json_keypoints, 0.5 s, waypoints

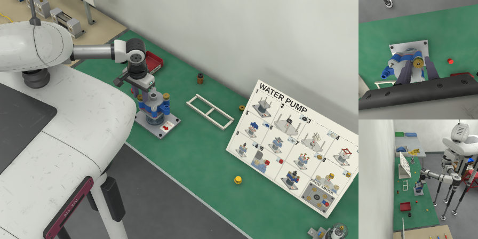R 597 59 143, -1 0 -100, 13 99 0, 32. Base. Camera -206 -543 1250, 55 30 -78, 47 -88 -1
{"arm": {"points": [598.4, 58.7, 263.4, 593.9, 33.4, 143.3, 600.8, 85.0, 143.5]}, "base": [0.0, 0.0, 0.000]}

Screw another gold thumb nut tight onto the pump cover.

{"arm": {"points": [597.7, 59.3, 263.9, 619.2, 46.0, 143.8, 574.9, 73.1, 144.1]}, "base": [-0.1, 0.0, 0.000]}
